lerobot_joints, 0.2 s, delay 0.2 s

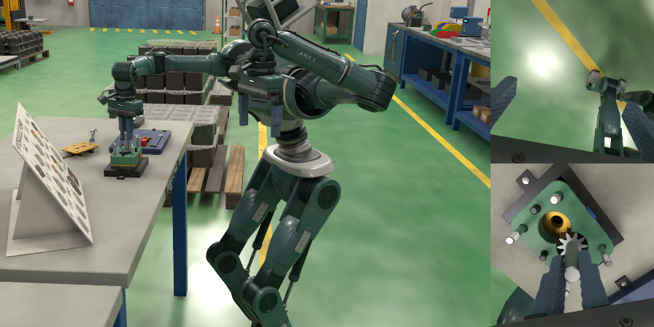R joints 87 44 -85 99 -92 93 22, 475 -198 114, 0 0 -100, 54 -84 0, 15. L joints 149 79 -122 103 106 -115 31, 351 438 294, 0 1 -100, 12 -99 -1, 110. Torso joints 392. Base. Camera 970 1476 623, -46 -82 -33, -88 48 3
{"right_j1.pos": 87.0, "right_j2.pos": 44.3, "right_j3.pos": -85.2, "right_j4.pos": 99.3, "right_j5.pos": -91.9, "right_j6.pos": 92.9, "right_j7.pos": 21.9, "right_grip.pos": 14, "left_j1.pos": 149.4, "left_j2.pos": 79.5, "left_j3.pos": -121.5, "left_j4.pos": 103.4, "left_j5.pos": 105.8, "left_j6.pos": -114.5, "left_j7.pos": 31.2, "left_grip.pos": 100, "t1.pos": 391.8, "forward.pos": 0.0, "left.pos": 0.0, "turn_left.pos": 0.0}

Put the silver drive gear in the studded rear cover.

{"right_j1.pos": 86.9, "right_j2.pos": 44.5, "right_j3.pos": -85.2, "right_j4.pos": 99.5, "right_j5.pos": -92.0, "right_j6.pos": 92.8, "right_j7.pos": 21.9, "right_grip.pos": 23, "left_j1.pos": 149.4, "left_j2.pos": 79.5, "left_j3.pos": -121.5, "left_j4.pos": 103.5, "left_j5.pos": 105.8, "left_j6.pos": -114.5, "left_j7.pos": 31.3, "left_grip.pos": 100, "t1.pos": 391.8, "forward.pos": 0.0, "left.pos": 0.0, "turn_left.pos": 0.0}
